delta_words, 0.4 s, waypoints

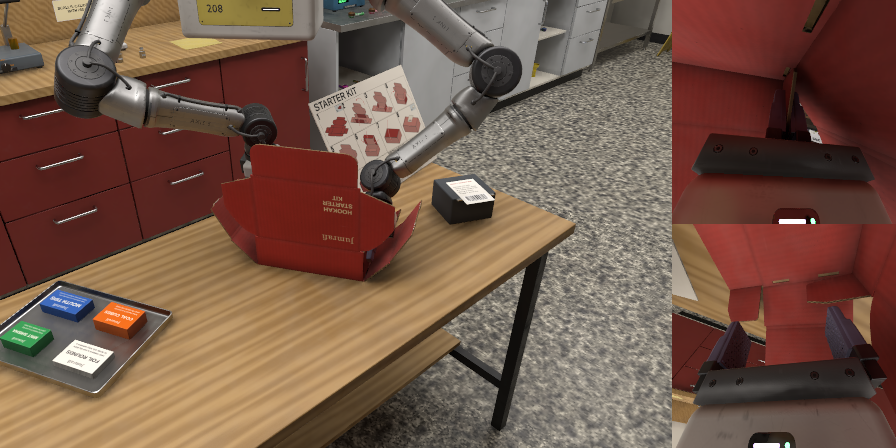R -155 606 1096, 5 99 16, -27 16 -95, 94. L 66 696 978, -19 69 -70, 97 0 -26, 2. Base. Camera 740, 0 53 85, 100 0 0

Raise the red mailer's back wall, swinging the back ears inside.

R right 0 L down 3 away 5 tipnear 5 tipleft 1 close 2
